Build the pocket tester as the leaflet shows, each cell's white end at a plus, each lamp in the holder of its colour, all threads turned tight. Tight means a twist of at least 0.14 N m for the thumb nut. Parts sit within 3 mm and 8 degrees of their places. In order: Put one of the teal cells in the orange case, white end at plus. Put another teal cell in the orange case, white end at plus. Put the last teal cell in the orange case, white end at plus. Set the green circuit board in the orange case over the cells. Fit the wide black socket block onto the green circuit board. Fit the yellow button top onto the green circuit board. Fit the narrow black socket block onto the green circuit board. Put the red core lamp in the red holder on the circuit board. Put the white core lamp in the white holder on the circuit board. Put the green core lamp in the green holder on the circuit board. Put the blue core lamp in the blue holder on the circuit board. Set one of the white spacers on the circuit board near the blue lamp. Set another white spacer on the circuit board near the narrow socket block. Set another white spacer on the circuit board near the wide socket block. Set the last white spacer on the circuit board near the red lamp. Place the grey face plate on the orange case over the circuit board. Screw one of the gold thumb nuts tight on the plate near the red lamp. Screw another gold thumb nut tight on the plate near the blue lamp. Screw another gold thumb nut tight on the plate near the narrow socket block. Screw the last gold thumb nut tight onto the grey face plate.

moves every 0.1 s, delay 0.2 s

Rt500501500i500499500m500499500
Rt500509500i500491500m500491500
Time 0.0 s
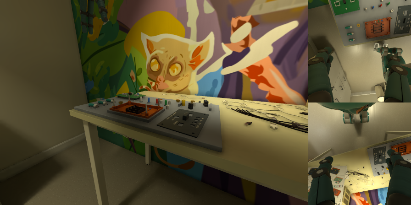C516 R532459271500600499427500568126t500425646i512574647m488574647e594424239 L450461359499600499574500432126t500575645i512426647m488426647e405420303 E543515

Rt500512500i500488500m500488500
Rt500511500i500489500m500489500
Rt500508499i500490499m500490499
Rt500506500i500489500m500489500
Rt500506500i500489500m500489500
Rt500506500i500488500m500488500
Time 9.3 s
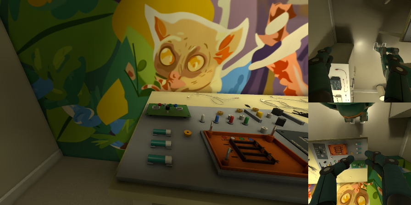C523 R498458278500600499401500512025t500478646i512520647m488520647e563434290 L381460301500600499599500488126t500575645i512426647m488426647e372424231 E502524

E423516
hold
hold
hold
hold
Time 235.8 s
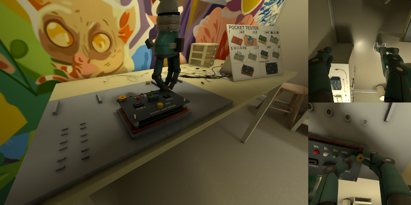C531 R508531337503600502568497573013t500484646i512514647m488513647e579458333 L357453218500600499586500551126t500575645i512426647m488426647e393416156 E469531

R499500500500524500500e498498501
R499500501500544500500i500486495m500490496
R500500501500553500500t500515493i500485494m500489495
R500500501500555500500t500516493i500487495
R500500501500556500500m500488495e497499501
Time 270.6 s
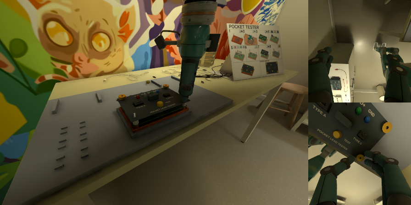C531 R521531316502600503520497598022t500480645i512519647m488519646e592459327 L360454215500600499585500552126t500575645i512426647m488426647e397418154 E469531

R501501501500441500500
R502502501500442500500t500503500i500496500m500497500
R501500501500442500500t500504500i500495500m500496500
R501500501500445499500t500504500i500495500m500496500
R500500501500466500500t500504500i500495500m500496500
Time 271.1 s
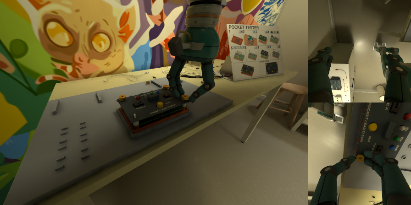C531 R519530318498600502421497562019t500481645i512518647m488518646e592455326 L357453218501600499586500551126t500575645i512426647m488426647e393416157 E469531

R500500500500488500500t500504500i500495500m500496500
R500500500t500499500i500495500m500496500
Rt500501500i500499500m500499500
R500501500500504500500t500505498i500497498m500497499
R500501500500524500500t500510496i500494497m500495497
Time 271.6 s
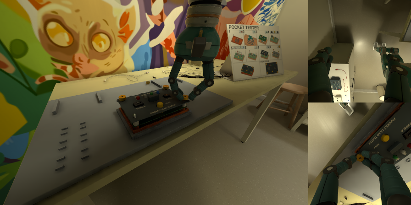C531 R519530318497600501403497524012t500483646i512512647m488513647e593454326 L357453218500600499586500551126t500575645i512426647m488426647e393416157 E469531

R500500499500545500500t500512496i500492497m500493497e497499502
R499500499500554500500t500511496i500493497m500493497
R499500499500556500500
R499500500500556501500i500492497m500492497
R498500500500556501500t500509496
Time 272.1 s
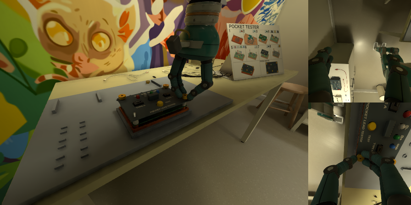C531 R522531316499600502439498579009t500486645i512512646m488513646e594456325 L360454215500600499585500552126t500575645i512426647m488426647e397418154 E469531

R498500500500556500500
R498500500500556500500e494502503
R499500501500556500500
R499500501500556500500
R499501501500556500500
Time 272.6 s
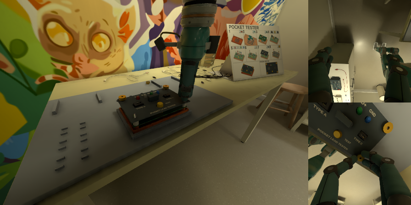C531 R518529318503600503550496587008t500486645i512511646m488513646e589457328 L357452218500600499586500552126t500575645i512426647m488426647e393416156 E469531

R499501501500555500500
R500500501500555500500e499500501
R500500501500556500500
R500501501500556500500
R500501501500556500500
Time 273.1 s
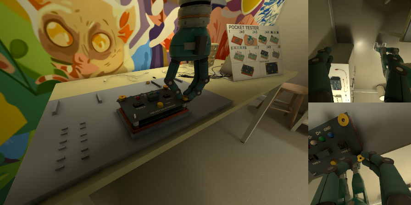C531 R518530319505600499600495499008t500487645i512511646m488513646e588459329 L357453218501600499586500551126t500575645i512426647m488426647e393417157 E469531

R501500500500556500500e503499498
R501500500501556500500
R501501500500556500500
R501501500500551500500t500507497i500495498m500494498e504497498
R500500500500532500500t500502499i500498499m500498499
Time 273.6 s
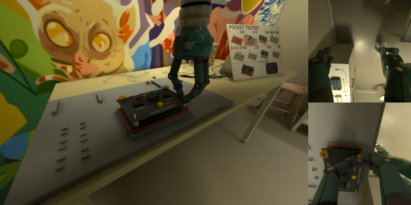C531 R518530319503600497556496417008t500487645i512511646m488512646e589459328 L357453218500600499586500551126t500575645i512426647m488426647e393416156 E469531

Rt500499500i500501500m500501500
Rt500498500i500502500m500502500
Rt500497500i500504500m500503500
Rt500497500i500505500m500504500
Rt500497500
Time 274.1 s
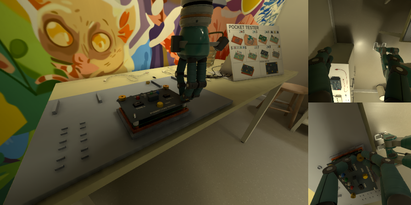C531 R519529319502600496521496402012t500484645i512512646m488514646e591458327 L357452218500600499586500551126t500575645i512426647m488426647e393416157 E469531

Rt500499500i500503500m500502500
R500500500500497500500i500501500
R500499500500479500500t500499500i500502500m500501500
R499499500500459500500
R499499499500450500500i500502500
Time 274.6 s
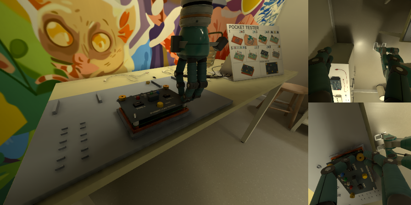C531 R518529319502600496527496404019t500481645i512517646m488518646e590458327 L357453218500600499586500551126t500575645i512426647m488426647e393416157 E469531

R499500499500449500500m500501500
R500500499500449500500e495497502
R500500499500449500500t500499500
R500500499500449500500
R500500499500448500500
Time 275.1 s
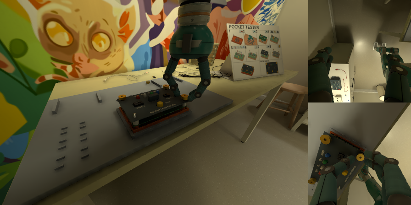C532 R522533314504600498596495474021t500480645i512519646m488519646e592462324 L360457214501600499586500551126t500575645i512426647m488426647e396421153 E469531

R500501499500448500500
R500501499500449500500
R500501499500449500500
R501501500500452500500e502496498
R501501500500471500500
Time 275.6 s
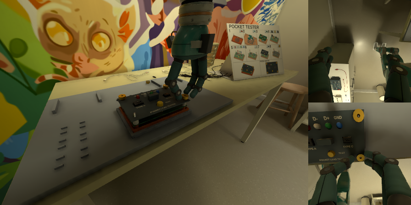C531 R521531316504600502574496567022t500480645i512519646m488519646e591460327 L360454215500600499585500552126t500575645i512426647m488426647e397418154 E469531

R500501500500490500500
hold
hold
hold
R501501499500501500500
R501502499t500503500i500497500m500497500
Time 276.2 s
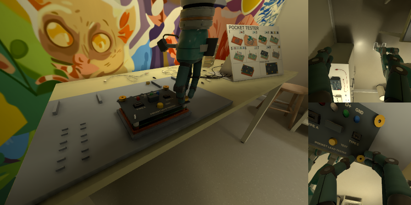C531 R518530318503600502554496584022t500480645i512519646m488519646e589458328 L357453218501600499586500551126t500575645i512426647m488426647e393416156 E469531

R501502500499501500500t500504500m500496500
Ri500496501
R500500500t500504500i500496500m500496500
Rt500504500i500496500m500496500
Rt500504501i500501500m500496501
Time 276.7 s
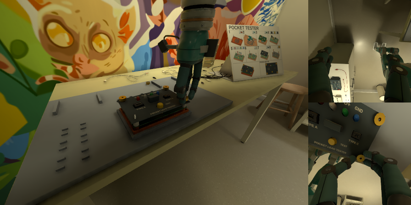C531 R518531318503600502555497583016t500483645i512516647m488516646e589458328 L357453218500600499586500551126t500575645i512426647m488426647e393416156 E469531

Rt500499500i500499500m500501500
Rt500508496i500492497m500494497
Rt500515492i500485494m500487494
Rt500518491i500484493m500485493
R500500500500504500500m500486494
R499500500500523500500t500518491i500485494
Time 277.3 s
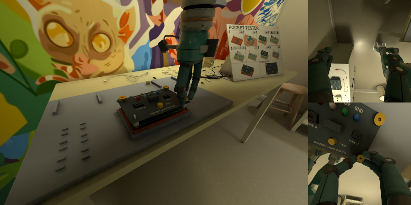C531 R518531318503600502555497583009t500486644i512514646m488513646e589459328 L357453218500600499586500551126t500575645i512426647m488426647e393416156 E469531

R499500501500544499500
R499500501500554499500t500518491m500486494e497502502
R500500501501555500500t500519491i500485494
R500500501501555500500m500485494
R500500501500556500500t500520490i500484493
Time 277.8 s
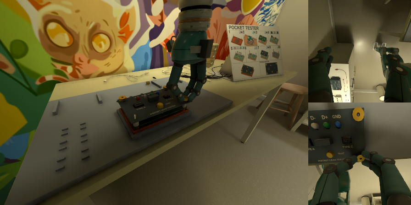C531 R518531318505600500591496541008t500487644i512513646m488512645e588460329 L357453218500600499586500551126t500575645i512426647m488426647e393416156 E469531

R500500501500556500500e501498500
R501500501500555500500
R501500501500555500500
R501500501500555499500
R502500500500548499500
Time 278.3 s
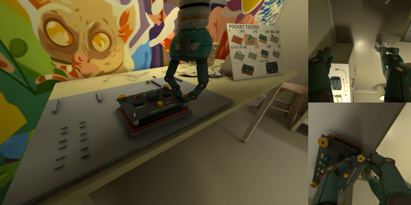C532 R522534314504600497581495441008t500487644i512513646m488511645e592463324 L360457214501600499586500551126t500575645i512426647m488426647e396420153 E469531

R501500499500540500500
R500500499500532500500e504497498
R500500499500525500500i500488495m500483492
R500500499500515500500
hold
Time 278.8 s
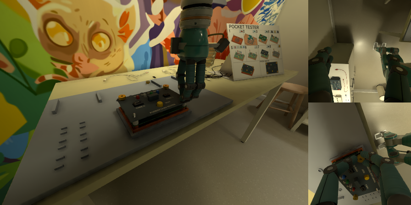C532 R522534315502600495510495401007t500487644i512510645m488513646e594463323 L360456214500600499586500551126t500575645i512426647m488426647e396420153 E469531

hold
hold
Rt500510496i500495498m500491497
Rt500500499i500499500m500499500
Rt500499500i500501500m500501500
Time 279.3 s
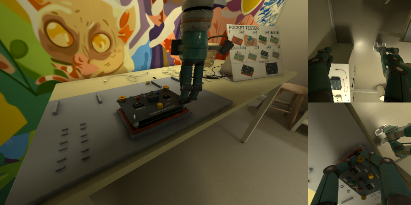C531 R519531319501600495497495400008t500486644i512510645m488513646e591459327 L357453218500600499586500551126t500575645i512426647m488426647e393416156 E469531

R499500500t500498500i500503500m500503500
Rt500497500i500504500m500504500
Ri500504500
hold
Rt500498500i500502500
R500498500
R500494500
